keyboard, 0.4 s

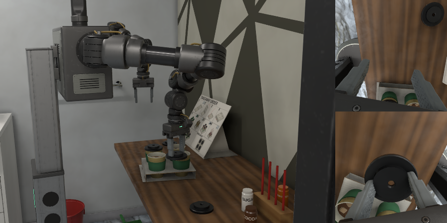R 29 451 1433, 0 100 0, -70 0 -72, 53. L -131 331 1965, 0 100 0, 100 0 1, 70. Base. Camera 614, 0 20 98, 100 1 0

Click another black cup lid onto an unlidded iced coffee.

R> d13 r8 w94 x10
